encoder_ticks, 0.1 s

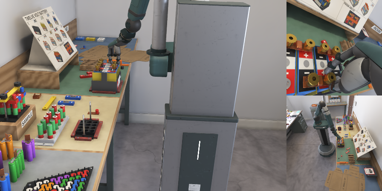R joints -48 36 124 -17 -1, 386 384 953, 1 0 -100, 66 75 1, 0, tips 2 36 124, 27 56 125, 7 45 69. Torso joints 746. Base. Camera -1255 207 1431, 93 1 -37, 3 -100 4
1501,2462,3454,1849,2036,0,2,36,124,27,56,125,7,45,69,746,0,0,2048

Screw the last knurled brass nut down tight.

1501,2463,3453,1849,2037,0,13,44,124,23,49,123,7,45,69,746,0,0,2048
